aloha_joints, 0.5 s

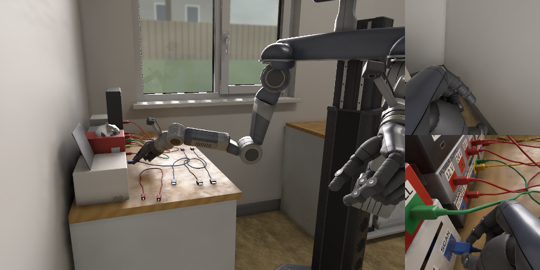R joints 55 21 -24 82 -31 -58 113, 472 -610 801, 69 -33 -65, -47 -88 -5, 5, tips 13 32 124, 16 59 125, 7 45 63, -10 43 56, -22 42 51. L joints -1 27 20 121 4 -91 47, 525 266 996, 56 -47 -68, -65 -76 -1, 18, tips 15 -24 124, 15 -71 125, 6 -43 74, -10 -40 66, -21 -39 60. Torso joints 522. Base. Camera 934 437 1175, -60 -76 -23, -79 62 0
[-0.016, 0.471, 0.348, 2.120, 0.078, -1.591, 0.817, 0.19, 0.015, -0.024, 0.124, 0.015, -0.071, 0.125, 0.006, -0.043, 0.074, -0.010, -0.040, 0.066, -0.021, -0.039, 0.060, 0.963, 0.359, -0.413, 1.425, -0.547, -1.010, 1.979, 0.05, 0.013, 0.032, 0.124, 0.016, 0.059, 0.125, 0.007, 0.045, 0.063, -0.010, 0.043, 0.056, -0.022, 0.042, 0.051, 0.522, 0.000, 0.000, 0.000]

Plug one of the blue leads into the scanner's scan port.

[-0.017, 0.472, 0.347, 2.115, 0.076, -1.589, 0.817, 0.19, 0.015, -0.024, 0.124, 0.015, -0.071, 0.125, 0.006, -0.044, 0.074, -0.010, -0.040, 0.065, -0.021, -0.039, 0.060, 0.946, 0.400, -0.390, 1.404, -0.460, -1.057, 1.988, 0.00, 0.018, 0.060, 0.113, 0.020, 0.031, 0.112, 0.007, 0.045, 0.063, -0.010, 0.043, 0.056, -0.021, 0.042, 0.051, 0.522, 0.000, 0.000, 0.000]
